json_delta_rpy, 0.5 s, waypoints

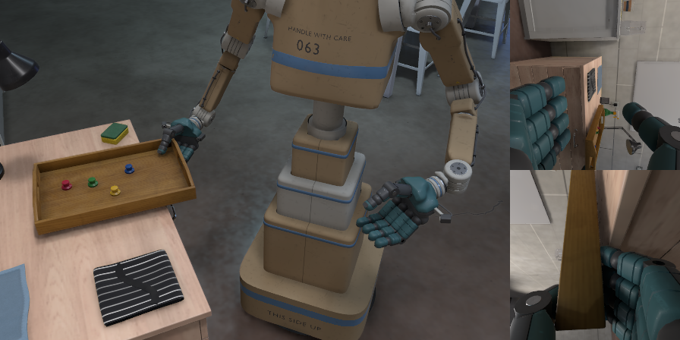R 154 -538 22, 99 -10 -6, -6 1 -100, 6, tips 0 -19 179, 43 14 184, 14 14 184, -14 14 184, -43 14 184. L 360 222 150, 71 -68 -19, 14 -13 98, 79, tips 0 54 180, 43 -51 183, 14 -51 183, -14 -51 183, -43 -51 183. Camera 1359 293 1035, -74 -30 -61, -37 93 0

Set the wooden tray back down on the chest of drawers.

{"right": {"position": {"x": 0.3, "y": -0.7, "z": -11.5}, "rotation": {"roll": -0.3, "pitch": 1.5, "yaw": -0.5}, "grip": 0.00, "thumb": {"thumb_x": 0.0, "thumb_y": 11.2, "thumb_z": -3.0}, "index": {"index_x": 0.0, "index_y": -13.2, "index_z": -5.3}, "middle": {"middle_x": 0.0, "middle_y": -13.2, "middle_z": -5.3}, "ring": {"ring_x": 0.0, "ring_y": -13.2, "ring_z": -5.3}, "little": {"little_x": 0.0, "little_y": -13.2, "little_z": -5.3}}, "left": {"position": {"x": 0.5, "y": 0.6, "z": -0.5}, "rotation": {"roll": -0.1, "pitch": 0.0, "yaw": 0.0}, "thumb": {"thumb_x": 0.0, "thumb_y": 0.6, "thumb_z": 0.0}, "index": {"index_x": 0.0, "index_y": 0.2, "index_z": -0.1}, "middle": {"middle_x": 0.0, "middle_y": 0.2, "middle_z": -0.1}, "ring": {"ring_x": 0.0, "ring_y": -0.8, "ring_z": -0.1}, "little": {"little_x": 0.0, "little_y": -0.2, "little_z": -0.1}}}
